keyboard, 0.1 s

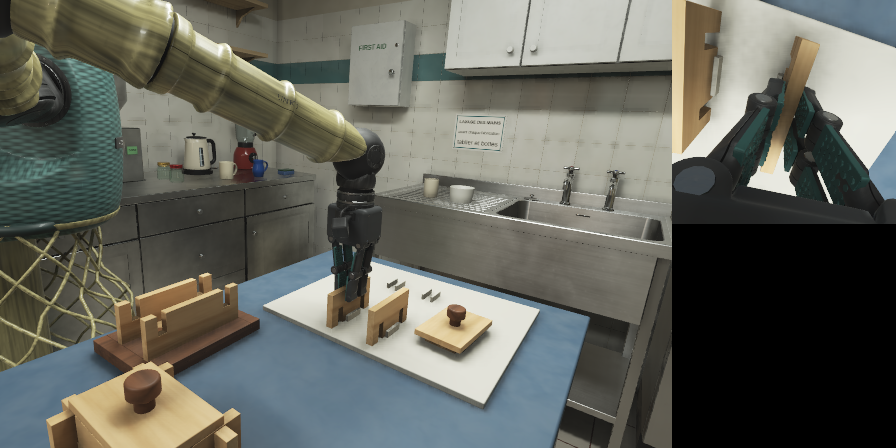R 39 282 649, 0 100 0, -79 0 61, 12. Base. Camera 349, 1 25 97, 100 -4 0

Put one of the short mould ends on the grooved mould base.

> d1 r12 s1 x12
